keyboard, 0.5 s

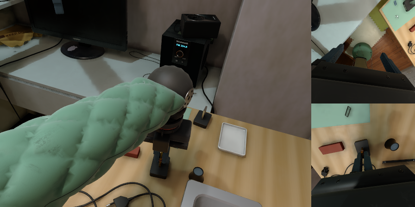R 38 460 325, 0 100 0, 98 0 -20, 7. L -263 224 681, 0 100 0, 23 0 -97, 110. Camera 516, 4 66 75, 100 -5 0

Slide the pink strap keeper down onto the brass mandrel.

R> f12 x7 L> a1
